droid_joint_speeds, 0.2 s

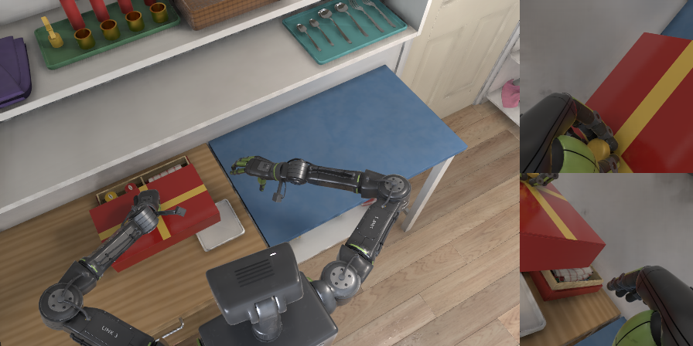R joints 93 67 -103 110 73 -18 16, 542 -207 944, 34 25 -91, 72 55 42, 96, tips 15 -12 123, 21 106 124, 4 106 125, -13 107 122, -28 104 102. L joints 113 37 -114 104 64 -52 62, 567 114 978, 14 3 -99, -95 30 -13, 6, tips 15 -38 123, 21 -55 123, 5 -63 124, -13 -56 121, -27 -59 109. Torso joints 370. Base. Camera -190 92 2206, 49 -23 -84, -48 -88 -4

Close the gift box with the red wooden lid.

[0.00, 0.00, 0.00, 0.00, 0.00, 0.00, 0.00, 0.00, 0.000, 0.000, 0.000, 0.000, 0.000, 0.000, 0.000, 0.000, 0.000, 0.000, 0.000, 0.000, 0.000, 0.000, 0.000, -0.16, -0.30, 0.08, -0.57, 0.18, 0.14, -0.31, 1.00, 0.000, 0.000, 0.000, 0.003, -0.007, 0.004, 0.000, 0.000, 0.000, 0.000, 0.000, 0.000, 0.000, 0.000, 0.000, 0.000, 0.000, 0.000, 0.00]
